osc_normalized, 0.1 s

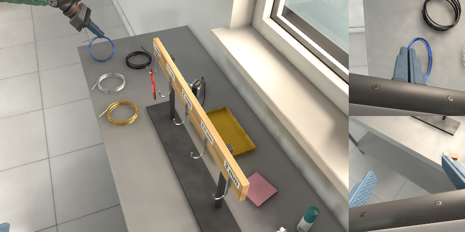R 670 -174 222, 52 59 -62, 82 -54 17, 110. L 707 710 86, 62 -1 -78, -2 -100 0, 1. Base. Camera 906 -415 755, 6 70 -72, 100 -8 0

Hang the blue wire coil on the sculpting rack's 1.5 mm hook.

[0.000, 0.000, 0.000, 0.000, 0.000, 0.000, -1.00, 0.010, -0.032, 0.076, 0.012, 0.001, -0.013, 0.94, 0.000, 0.000, 0.000]
